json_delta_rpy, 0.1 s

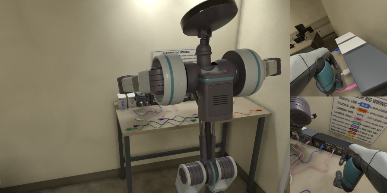R 688 -207 144, 1 27 -96, 100 -6 0, 11, tips 24 36 133, 26 80 135, 9 54 92. L 840 135 60, 14 -2 -99, 2 -100 2, 4, tips 24 -40 133, 27 -76 135, 9 -54 92. Base. Camera -950 515 817, 91 -21 -36, -23 -97 -2

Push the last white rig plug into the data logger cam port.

{"right": {"position": {"x": -3.1, "y": 22.8, "z": -5.7}}, "left": {"position": {"x": -10.8, "y": 9.5, "z": 10.5}, "rotation": {"roll": 0.3, "pitch": -0.5, "yaw": -0.5}}}
